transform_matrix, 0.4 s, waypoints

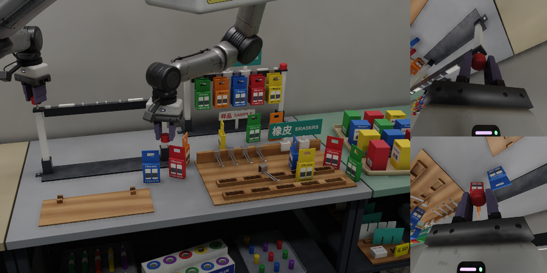R 187 16 1029, 0 1 -100, 81 58 0, 28. L 517 232 1115, 0 0 -100, 98 22 0, 27. Base. Camera -715 779 1583, 63 -65 -43, -72 -70 0
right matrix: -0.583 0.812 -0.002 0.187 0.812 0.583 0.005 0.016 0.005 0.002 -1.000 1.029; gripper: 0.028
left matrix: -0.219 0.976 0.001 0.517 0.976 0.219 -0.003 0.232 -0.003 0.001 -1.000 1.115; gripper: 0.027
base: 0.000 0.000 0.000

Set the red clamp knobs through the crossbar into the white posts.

right matrix: -0.942 0.336 -0.003 0.233 0.336 0.942 0.006 -0.021 0.005 0.005 -1.000 1.072; gripper: 0.020
left matrix: -0.219 0.976 0.001 0.517 0.976 0.219 -0.003 0.232 -0.003 0.000 -1.000 1.115; gripper: 0.021
